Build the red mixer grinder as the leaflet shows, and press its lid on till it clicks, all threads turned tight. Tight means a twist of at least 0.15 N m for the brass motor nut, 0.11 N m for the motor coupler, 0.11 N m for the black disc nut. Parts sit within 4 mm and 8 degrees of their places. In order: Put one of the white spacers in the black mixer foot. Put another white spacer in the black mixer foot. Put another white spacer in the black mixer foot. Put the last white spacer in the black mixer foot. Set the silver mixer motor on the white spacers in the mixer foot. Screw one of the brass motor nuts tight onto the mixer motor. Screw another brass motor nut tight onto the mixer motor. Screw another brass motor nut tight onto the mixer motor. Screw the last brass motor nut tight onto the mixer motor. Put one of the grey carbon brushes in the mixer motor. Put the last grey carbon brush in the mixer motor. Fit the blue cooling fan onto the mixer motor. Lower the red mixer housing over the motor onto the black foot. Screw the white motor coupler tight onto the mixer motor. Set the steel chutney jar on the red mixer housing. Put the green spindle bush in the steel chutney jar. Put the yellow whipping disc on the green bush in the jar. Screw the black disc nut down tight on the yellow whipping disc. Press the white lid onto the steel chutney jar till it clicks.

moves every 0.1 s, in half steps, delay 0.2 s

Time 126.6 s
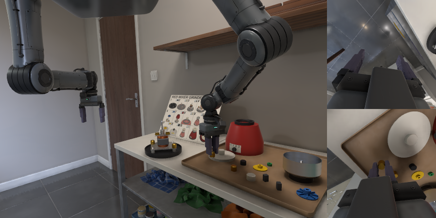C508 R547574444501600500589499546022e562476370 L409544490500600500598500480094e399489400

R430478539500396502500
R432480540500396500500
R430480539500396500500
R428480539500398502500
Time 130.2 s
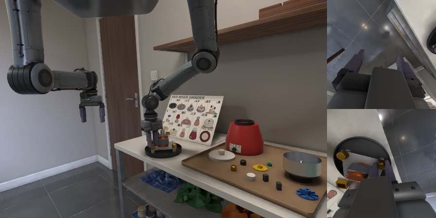C508 R484576479501600501411502454022e543476441 L409544489500600500598500480094e399489400

R498508500514596498500
R498508500513610506500e489530442
R498508500513612506500e488528440
R498508500515612508500e487522444
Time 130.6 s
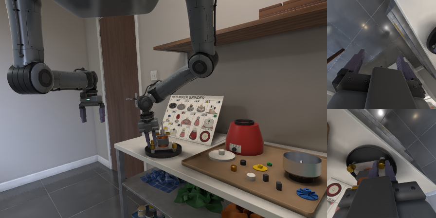C508 R484575480512599507401511510022e539480434 L410544489500600500598500480094e399489400

R498508500515612508500e487518448
R498506500513612508500
R498506500513610510500
R498506500515610510500
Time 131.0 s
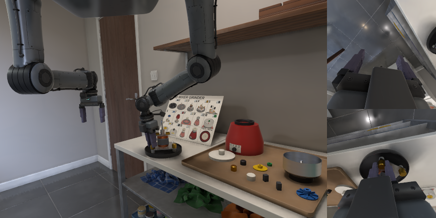C508 R484576480513599507442502581022e536485422 L409544489500600500598500480094e399489400

R498506500515612508500
R498506500515612508500
R498508500517612510500
R498508500517612508500
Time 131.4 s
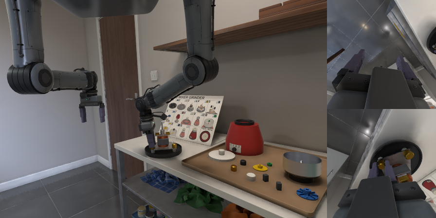C508 R484575480513599505521492597022e532488413 L409544489500600500598500480094e399489400

R498508500515612508500
R498508500515612508500
R500508500515610506500
R500508500515610506500
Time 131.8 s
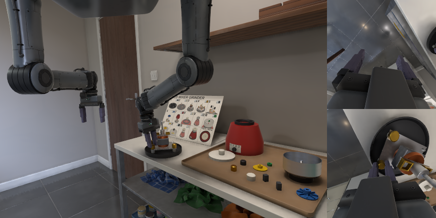C508 R484575480512599506587487548022e526489407 L409544489500600500598500480094e399489400

R500508500515612508500
R500508502515612508500
R500508500513612508500
R500508500513612508500e446492493
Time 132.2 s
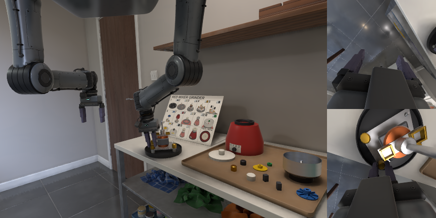C508 R484575480512599507594491466022e517489404 L409544489500600500598500480094e399489400

R500508500515612508500e474496495
R500506500515610508500e497500496
R500506500515610508500e499500496
R500506500515612508500e501500496
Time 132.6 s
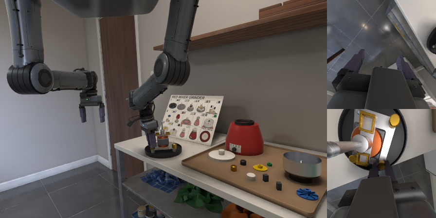C508 R484576480513599506538501407022e507488403 L409544489500600500598500480094e399490400

R500506500517612508500e499500494
R500506500517612508500e499500494
R500506500517612506500e497500496
R500506498515612506500e500500498
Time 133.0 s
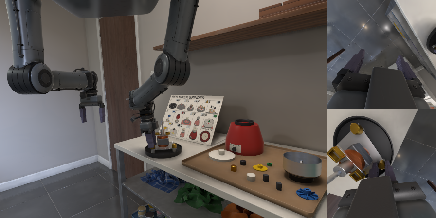C508 R484576480512599506457511410022e507488404 L409544489500600500598500480094e399490400

R500506498515604506510e498500498
R500506498510564503507
R500506500504524501500
hold
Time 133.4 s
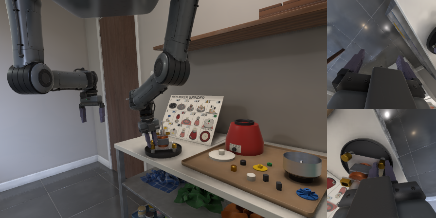C508 R484575480512599506407513467022e507488403 L409544490500600500598500480094e399490400

hold
R500500500
hold
hold
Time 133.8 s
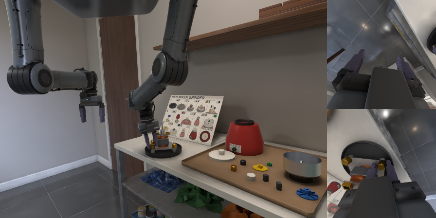C508 R484576479512599507405514471029e506488403 L409544489500600500598500480094e399490400

R500488500
R496480499500498500500
R492484497498488500500
R491494495496474498500e522504501
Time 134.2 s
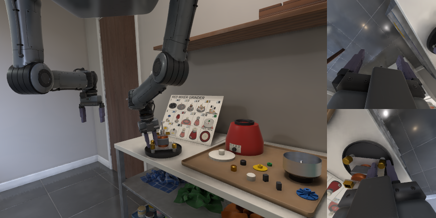C508 R483574479512599507405514471029e506488403 L409544489500600500598500480094e399490400

R492498497493438495500e542506505
R498500500489404495500e556508507
R502500500487388494500
R502500500485386492500
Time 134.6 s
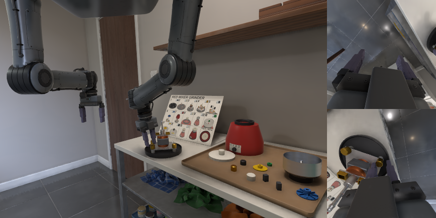C508 R482573479513599507421514440029e512489403 L409543489500600500598500480094e399489400

R500500500485386492500
R498500500485388494500
R500500500487388494500
R500500500487388494500
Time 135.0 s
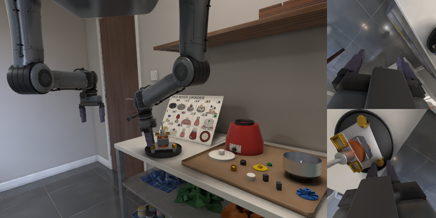C508 R482573479513599507496507400029e523489406 L409544490500600500598500480094e399490400

R500500500485388492500
R498500500485388492500e527494528
R500500500485386494500
R502500500485388494500
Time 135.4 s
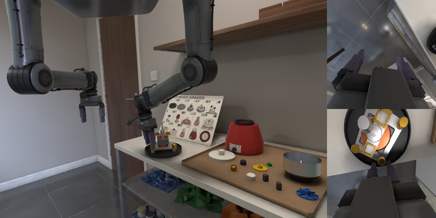C508 R482573479513599507574495432029e530489409 L409544489500600500598500480094e399490400

R498500500485388492500
R498500502485388492500
R500500502485386494500e514486548
R500500500485386494500
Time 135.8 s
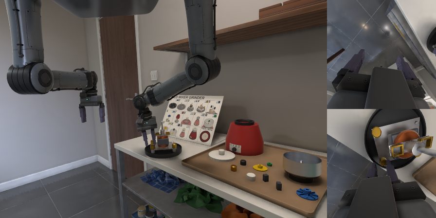C508 R482573479513599507598486513029e535487416 L409544489500600500598500480094e399490400

R500500500485388492500
R500500498485388492500
R500500500485388492500
R500500500485388492500
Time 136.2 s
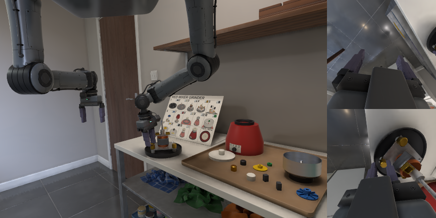C508 R482573479512599507552488585029e537484427 L409544489500600500598500480094e399490400

R498500500485388494500
R500500500485388494500
R502500500487388492500
R500500500487388492500
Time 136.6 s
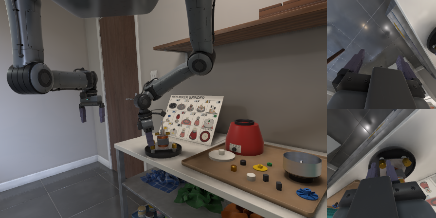C508 R482573479512599507458499591029e539476442 L409544489500600500598500480094e399490400

R498500500485388492500
R498500502485386492500
R500500500485386492500
R500500500485386492500
